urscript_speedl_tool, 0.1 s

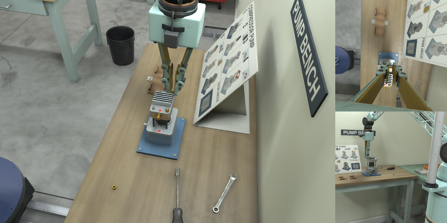R 28 537 597, -1 100 0, 97 1 -26, 9. Base. Camera 725, 2 74 68, 100 -2 0

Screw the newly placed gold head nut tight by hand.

speedl(in_tool([-0.007, 0.010, 0.001, 0.04, -0.02, 1.58]), a=5)
rq_move(245)
set_base([0.000, 0.000, 0.00])
